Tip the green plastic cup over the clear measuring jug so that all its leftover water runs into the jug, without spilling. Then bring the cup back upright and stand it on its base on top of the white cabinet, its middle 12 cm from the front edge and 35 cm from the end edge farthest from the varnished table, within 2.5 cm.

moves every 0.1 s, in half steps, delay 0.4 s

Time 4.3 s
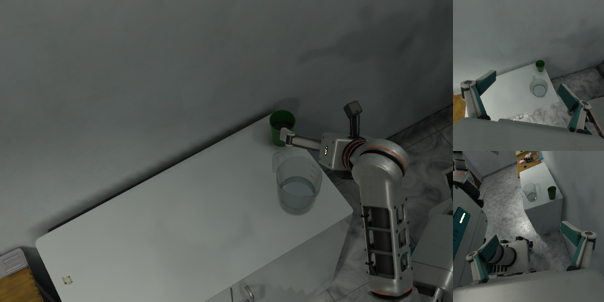C561 R655804514437560451448514584144e748830553 L534790417468568566594533511144e570806317

hold
L499506507499498498500
L496516518500494496500
L493536541500488491500
L489558563499482487500
L488576582499478485500
L488588594498476483500
L487594596499476485500e441492551
L486598599500478484474e438496557
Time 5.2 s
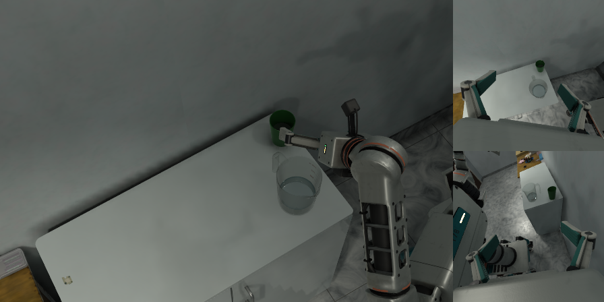C561 R655804514437560451448514584144e748830553 L533794421468569565594530515144e567806319

L485600597501478486500
L487602596501480486500
L488604595499480487500
L488606594499482487500
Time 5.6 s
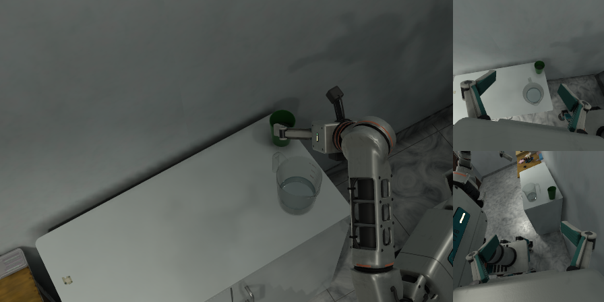C561 R655804514437560451448514584144e748830553 L531808436466573559594521527144e558804327

L487608592499482487500
L486608590500482488500
L486610587499482489500
L486614583499482489500
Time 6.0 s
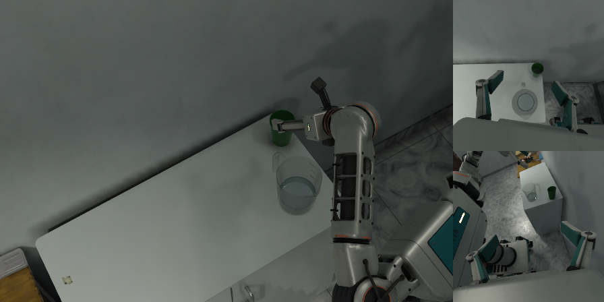C561 R655804514437560451448514584144e749830553 L529825452466576555592513538118e548803338

L486618578499484489500
L486620574501484490500
L486618567501486490500
L487616555501486493500
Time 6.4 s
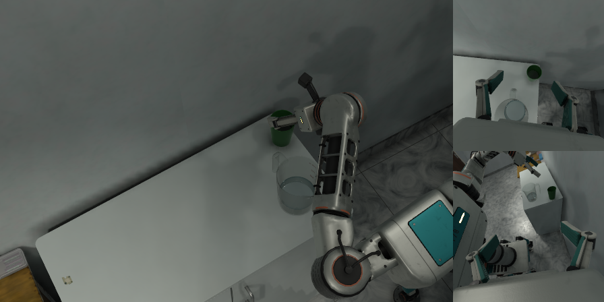C561 R655804514437560451448514584144e749830553 L526843467466579551588507547118e539806353

L488598541500490496500
L491576525501494497500
L493546513
L496524505
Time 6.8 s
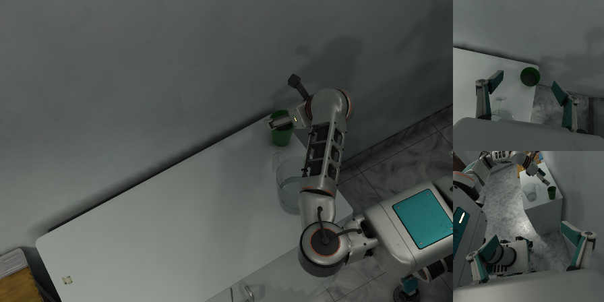C561 R655804514437560451448514584144e749830553 L524863479467582548584501555118e534812365

hold
hold
L500500500
hold
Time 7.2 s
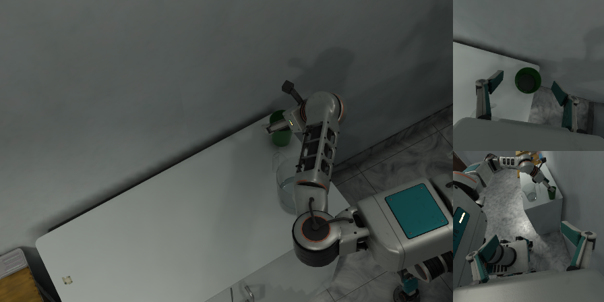C561 R655804514437560451448514584144e749830553 L523875483467582547582500558118e533816369

L500502500
L499512503
L497526504
L495550507
L491568509e497514515
L492576511
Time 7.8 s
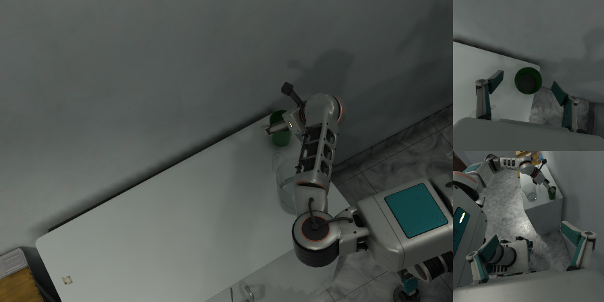C561 R655804514437560451448514584144e749830553 L522876483467582547582500558118e533816369

L492570511500500500478
L495554507
L496538505
L496520502
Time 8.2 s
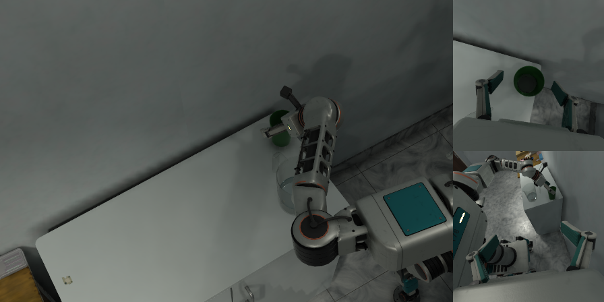C561 R655804514437560451448514584144e748830553 L522884485467582547582500558118e532818372

hold
hold
L500500500500500500469
hold
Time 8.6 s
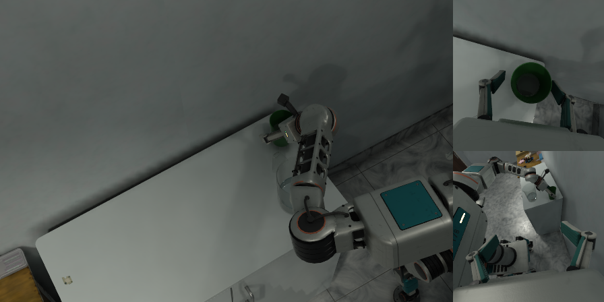C561 R655804514437560451448514584144e748830553 L521893486467582547582500558096e532821374

hold
hold
hold
L500500500500500500495
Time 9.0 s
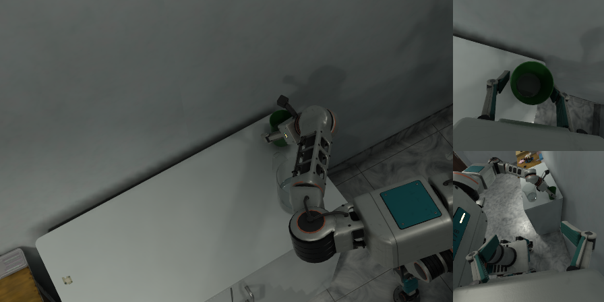C561 R655804514437560451448514584144e748830553 L521893486467582547582500558071e532821374

hold
hold
L500492500
L502478499
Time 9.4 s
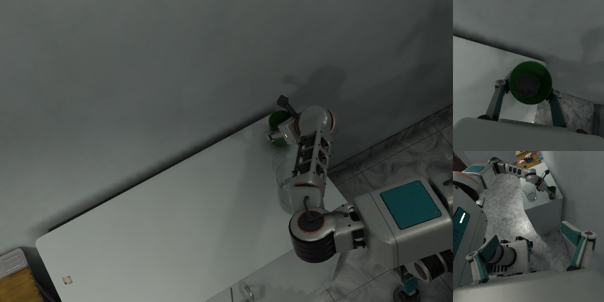C561 R655804514437560451448514584144e748830553 L520893486467582547582500558068e532821374

L504454495
L509432488
L518410474502498495500
L524396461504496486500
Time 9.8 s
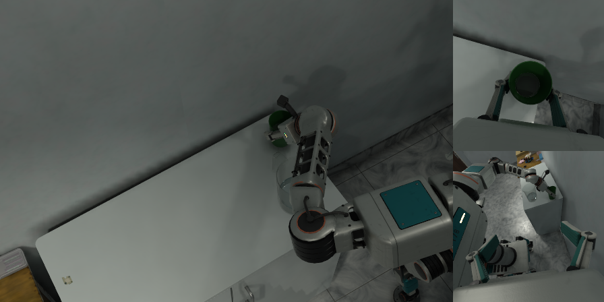C561 R655804514437560451448514584144e748830553 L521893486467582546582500558068e532820374

L535394447506494478500
L542400436507492471500
L549412427509490466500
L553422423511488462500
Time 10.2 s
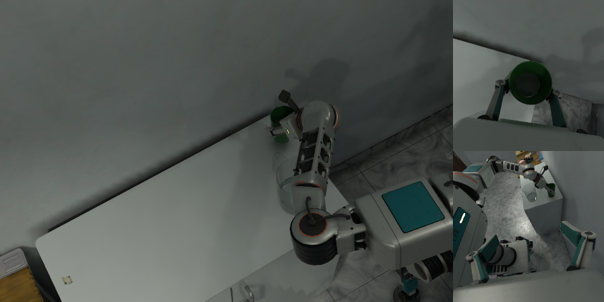C561 R655804514437560451448514584144e748830553 L522882483468582547581498558068e533816368

L558434418510488460500
L561444412510490460500e561462396
L566458404511490462500e576468390
L567470402510490465500
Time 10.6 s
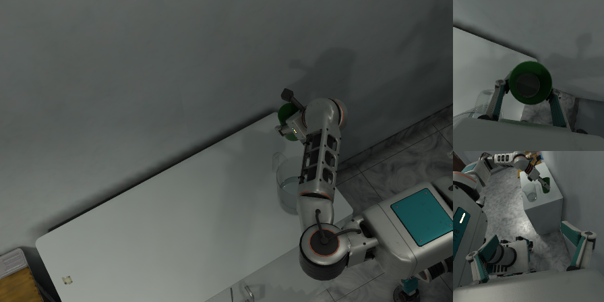C561 R655804514437560451448514584144e748830553 L529865473479584549577483562068e538808354

L563486406508492473500
L554496420505496479500
L541506438502498487500
L528508460
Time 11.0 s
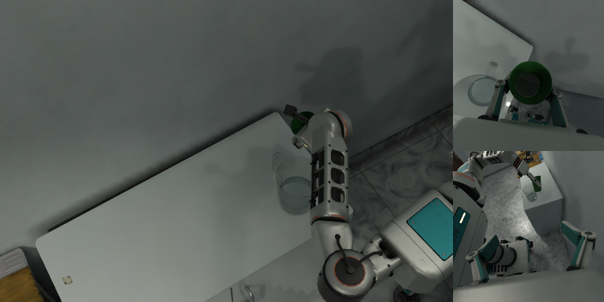C561 R655804514437560451448514584144e748830553 L539857458494584554567464565068e549802336

L515506478
hold
hold
hold
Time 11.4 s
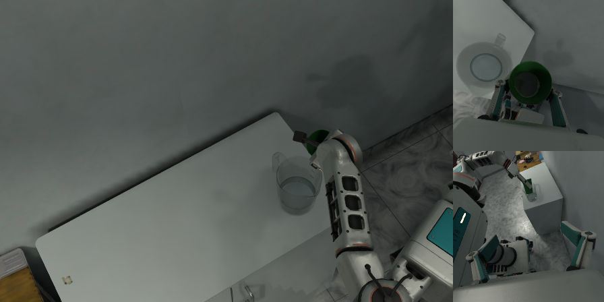C561 R655804514437560451448514584144e748830553 L548856445501583556561455565068e561799325

hold
L500498500502498495500
L498498501503496489500
L496498500506492478500
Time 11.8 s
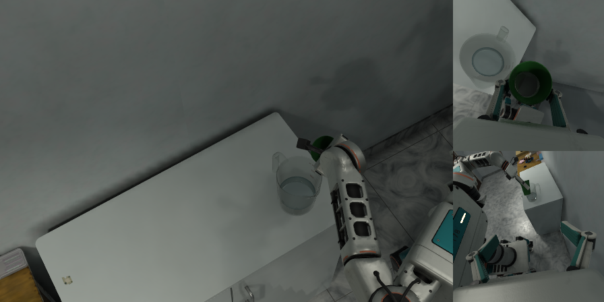C561 R655804514437560451448514584144e748830553 L549857444502583556560454565068e562799324

L494498501509490470500
L494498501511488462500e503520494
L495496503512488459500
L495496503514488458500
